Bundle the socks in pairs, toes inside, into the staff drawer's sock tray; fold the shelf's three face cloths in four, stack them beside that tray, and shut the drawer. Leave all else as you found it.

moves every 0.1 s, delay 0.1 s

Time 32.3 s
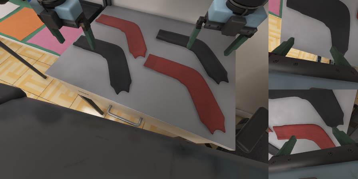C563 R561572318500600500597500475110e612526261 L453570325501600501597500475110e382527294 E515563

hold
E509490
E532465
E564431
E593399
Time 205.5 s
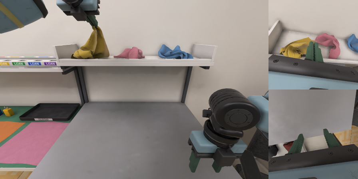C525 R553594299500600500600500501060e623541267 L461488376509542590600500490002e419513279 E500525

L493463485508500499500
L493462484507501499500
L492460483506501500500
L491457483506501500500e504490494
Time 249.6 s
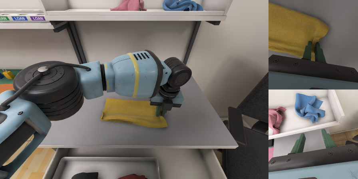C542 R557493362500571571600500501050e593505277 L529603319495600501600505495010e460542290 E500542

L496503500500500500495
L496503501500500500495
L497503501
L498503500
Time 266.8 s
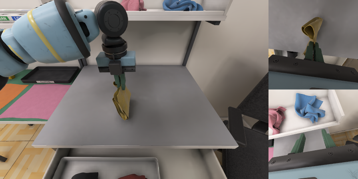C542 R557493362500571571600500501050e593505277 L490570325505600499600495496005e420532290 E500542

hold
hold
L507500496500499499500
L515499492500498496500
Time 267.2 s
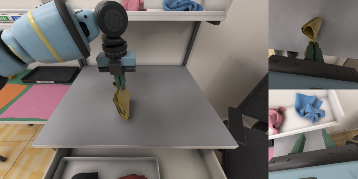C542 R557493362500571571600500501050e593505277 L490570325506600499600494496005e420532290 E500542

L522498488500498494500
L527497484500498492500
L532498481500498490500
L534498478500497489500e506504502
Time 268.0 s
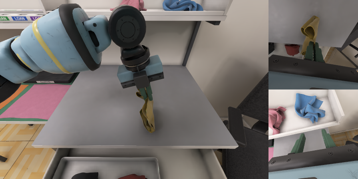C542 R557493362500571571600500501050e593505277 L515569309531595500595469504004e425535291 E500542

L529499473500498489500
L528499471500499491500
L527500468500500492500
L527502465500500492500e511504502
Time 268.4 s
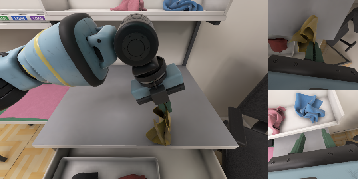C542 R557493362500571571600500501050e593505277 L528568297544590501590456506004e428538292 E500542

L525504464499500492500e512502501
L524504464500500492500
L524504466500500492500
L523507467500500492500
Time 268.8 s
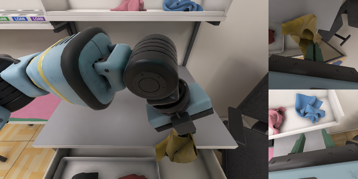C542 R557493362500571571600500501050e593505277 L539570281554584501584446506004e433540293 E500542

L520507471500500492500
L517508474500500493500
L515512479500500495500
L514517483
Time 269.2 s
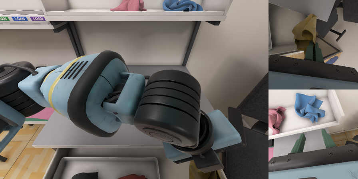C542 R557493362500571571600500501050e593505277 L547574269563578501578437506004e439544293 E500542

L512525486e513512500
L510532487e510516500
L508536489e509521499
L507535492e507521498
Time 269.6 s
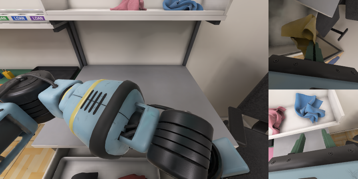C542 R557493362500571571600500501050e593505277 L552585263564577501577436506004e445549293 E500542

L505530495e504519498
L503522497e501513499
L501512499
hold
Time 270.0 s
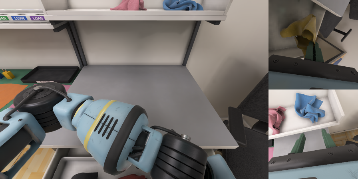C542 R557493362500571571600500501050e593505277 L554597261564577501577436506004e448557292 E500542

hold
hold
hold
hold
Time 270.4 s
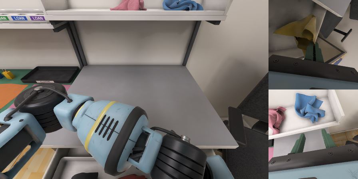C542 R557493362500571571600500501050e593505277 L554597261564577501577436506004e448557292 E500542

hold
hold
hold
hold
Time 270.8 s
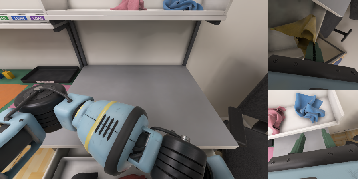C542 R557493362500571571600500501050e593505277 L554597261564577501577436506004e448557292 E500542

hold
hold
hold
hold
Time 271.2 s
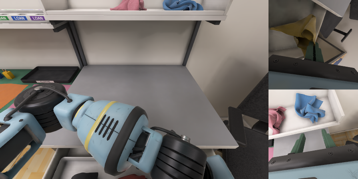C542 R557493362500571571600500501050e593505277 L554597261564577501577436506004e448557292 E500542

hold
hold
hold
L500504500500500501500
L501509499499501502500
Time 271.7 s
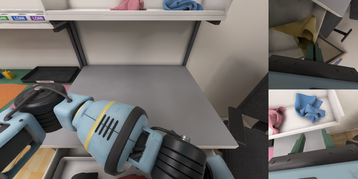C542 R557493362500571571600500501050e593505277 L554597261564577501577436506004e448557292 E500542

L501513499499501504500
L501515500500500506500
L501513500500500505500
L501510500500501504500
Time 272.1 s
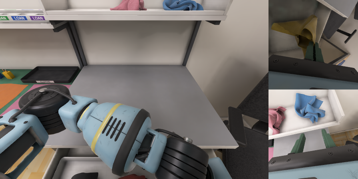C542 R557493362500571571600500501050e593505277 L554602261559581500581441506004e450558291 E500542

L500506500
L500502500
hold
hold
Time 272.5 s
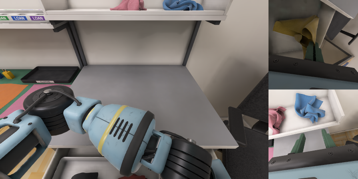C542 R557493362500571571600500501050e593505277 L554605261556583499583444505004e452559291 E500542

hold
hold
L498503501499501502500
L497507502499502504500
L494510503499503506500
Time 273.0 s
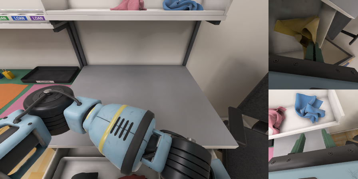C542 R557493362500571571600500501050e593505277 L554605261555584498584445505004e452559291 E500542

L492512503499503507500
L489512503499504507500e499494501
L488512503501504507500e499494501
L486512503502503506500e497497501
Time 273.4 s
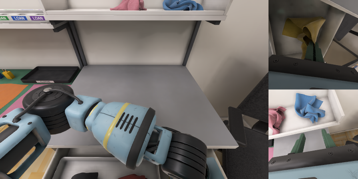C542 R557493362500571571600500501050e593505277 L550610263546589495589454501004e452558291 E500542

L484512502502503506500
L484512502502503506500
L486512502502503505500
L488513502501503505500
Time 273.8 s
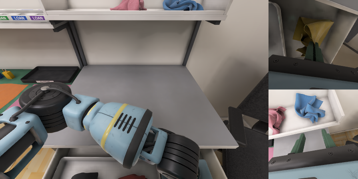C542 R557493362500571571600500501050e593505277 L544616263538592496592462495004e451557291 E500542

L489514502501502505500
L490514502501501504500
L492513501501502504500
L494511501
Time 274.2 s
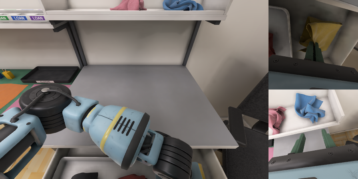C542 R557493362500571571600500501050e593505277 L539621264532595496594468492004e449558291 E500542

L496508501501501502500
hold
L499502500
hold
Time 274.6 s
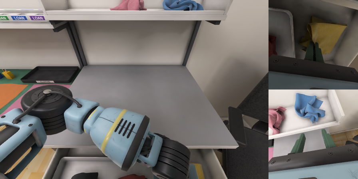C542 R557493362500571571600500501050e593505277 L538624265529596497595471490004e450559291 E500542

L500500500
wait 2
L500500501 B499500500
L500500502 B498500500
L500500504 B496500500
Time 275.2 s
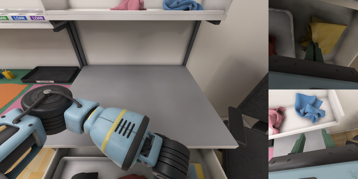C542 R557493362500571571600500501050e593505277 L538624265529596497595471490004e449559291 E500542

L500500506 B495500500
L500500507e498495501 B493500500
L500500508 B492500500
L500500509 B490500500
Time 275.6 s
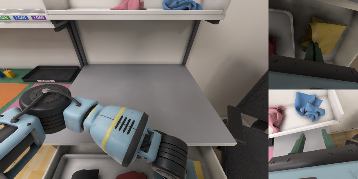C542 R557493362500571571600500501050e593505277 L538624268529596497595471490004e449558292 E500542

L500500510 B489500500
L500500512 B488500499
L500500513 B487500499
L500500514 B486500500
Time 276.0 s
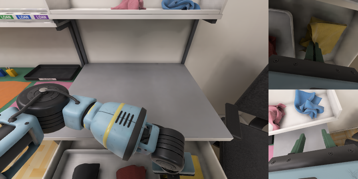C542 R557493362500571571600500501050e593505277 L538625273529596497595471490004e448558292 E500542

L500500515 B485500500
L500500515 B484500500
L500500516 B484500500
L500500516 B484500500
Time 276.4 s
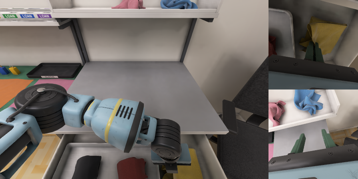C542 R557493362500571571600500501050e593505278 L538625279529596497595471490004e446558293 E500542

L500500517 B483500499
L500500516 B483500499
L500500516e500498500 B483500500
L500500516e500498500 B484500500
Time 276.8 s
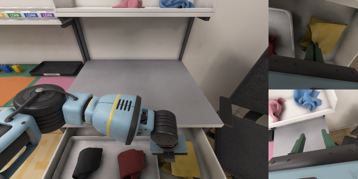C542 R557493362500571571600500501050e593505278 L537625286529596497595471490004e445559293 E500542

L500500516e500499500 B484500500
L500501515e501500500 B485500500
L501500515e501500500 B485500500
L501500514e501500500 B486500499
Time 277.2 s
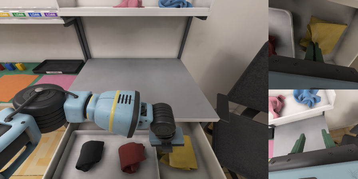C542 R557493362500571571600500501050e593505278 L537625293529596497595471490004e445558293 E500542

L500500513 B487500499
L500500512 B488500500
L500500511 B489500500
L500500509 B490500500
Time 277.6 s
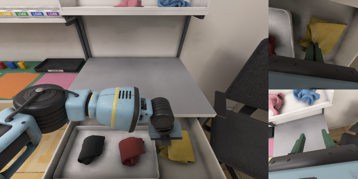C542 R557493362500571571600500501050e593505277 L537625298529596497595471490004e446558292 E500542

L500500508 B492500500
L500500507 B493500500
L500500505 B495500500
L500500503 B497500500
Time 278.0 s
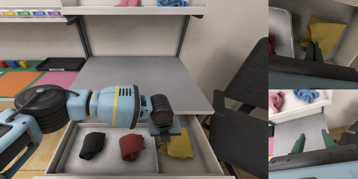C542 R557493362500571571600500501050e593505277 L538625302529596497595471490004e446559292 E500542

L500500502 B498500500
hold
hold
hold
hold
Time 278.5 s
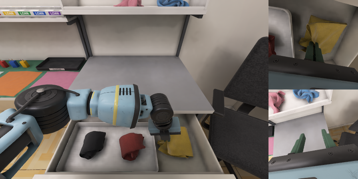C542 R557493362500571571600500501050e593505277 L538625302529596497595471490004e446559292 E500542

L503492500500499499500
L507484500500498498500
L510475500500496497500
L511469501500495496500
